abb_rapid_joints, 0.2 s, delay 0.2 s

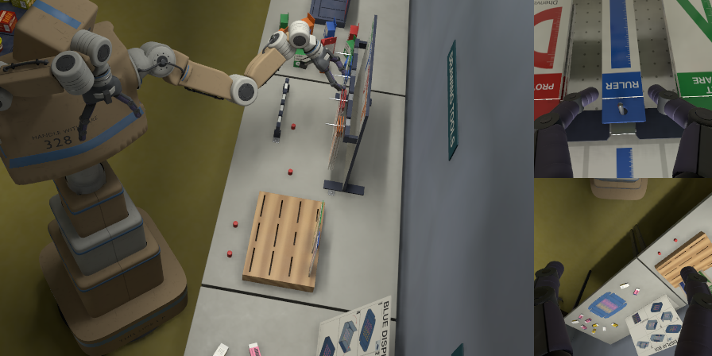R joints 156 -18 -124 51 63 107 -152, 253 49 537, 9 0 -100, 0 100 0, 126, tips 0 -74 146, 0 74 147. L joints 34 46 90 76 -42 -89 -100, 217 865 247, 48 53 -70, -74 67 0, 54, tips 0 36 146, 0 -35 146. Torso joints 578. Base. Camera 1239 -230 1729, -45 36 -82, 54 84 7
T_ROB_R: MoveAbsJ [155.9,-18.1,-124.5,50.6,63.0,106.8,-151.9], vmax, fine, tool0;
T_ROB_R: g_MoveTo 126.1;
T_ROB_R: Set_thumb [0.0,-74.4,146.1];
T_ROB_R: Set_index [0.0,73.6,146.7];
T_ROB_L: MoveAbsJ [34.2,45.7,90.1,76.1,-42.5,-89.5,-99.8], vmax, fine, tool0;
T_ROB_L: g_MoveTo 54.4;
T_ROB_L: Set_thumb [0.0,35.9,145.8];
T_ROB_L: Set_index [0.0,-35.1,146.4];
Set_torso [578.3];
Set_base [0.0,0.0,0.0];

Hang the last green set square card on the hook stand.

T_ROB_L: MoveAbsJ [37.1,43.4,93.9,81.7,-45.7,-93.9,-101.9], vmax, fine, tool0;
T_ROB_L: g_MoveTo 68.4;
T_ROB_L: Set_thumb [0.0,48.0,145.8];
T_ROB_L: Set_index [0.0,-47.2,146.4];
Set_base [0.1,0.1,0.0];
